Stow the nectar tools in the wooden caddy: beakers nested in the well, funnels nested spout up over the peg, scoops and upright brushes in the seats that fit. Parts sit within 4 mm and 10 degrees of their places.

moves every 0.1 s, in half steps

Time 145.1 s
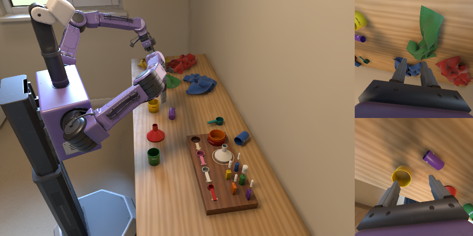C538 R474690536500600499572499431076e476619452 L470671614540591486501515599037e374603584

R445508552502488500500
R467504531
hold
hold
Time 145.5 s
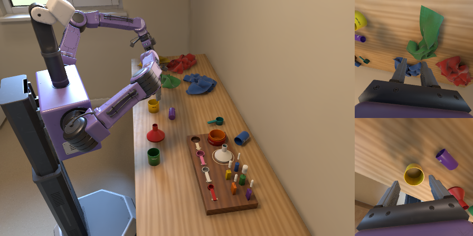C538 R469691541500600500575500434076e472621459 L470671614540591486501515599037e374603584

hold
R502516498
R500532500
R500546500
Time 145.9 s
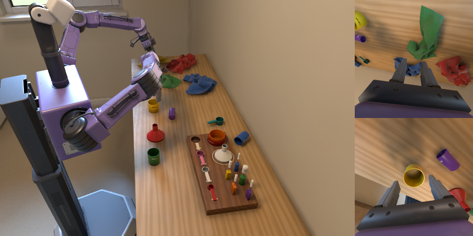C538 R469694541500600500575500434076e473622459 L470671614540591486501515599037e374603584

R500546500
R500538498
R500528498
R500518498
